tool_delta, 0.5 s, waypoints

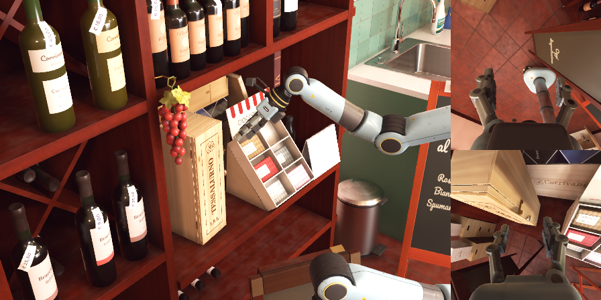R 21 770 1399, -67 74 2, 35 30 89, 64. L 161 907 705, 0 100 0, -6 0 100, 104. Camera 1089, -2 51 86, 100 4 0

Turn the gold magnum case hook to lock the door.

R472493455498493490540 L501500500
